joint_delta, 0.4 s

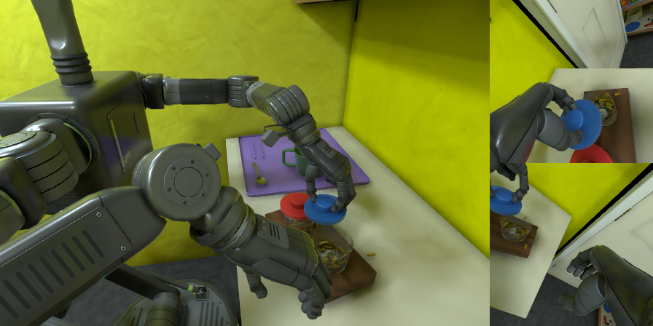R joints 96 89 -82 130 -107 71 -136, 393 -351 208, -1 0 -100, 100 0 -1, 40, tips 15 19 124, 21 75 125, 5 74 125, -12 74 122, -27 77 109. L joints 87 8 -81 84 60 -69 41, 519 -116 162, 0 0 -100, -79 61 0, 35, tips 14 -21 125, 24 -70 126, 7 -71 126, -10 -42 58, -22 -41 52. Torso joints 274. Base. Camera 364 -582 541, -3 87 -50, 100 -1 -8

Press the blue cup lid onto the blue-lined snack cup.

R500500500500500500500501t500499500i500500500l500500500 L500500500500500500500485t502493499i500503499m500504498r500501500l500500500 B500500500
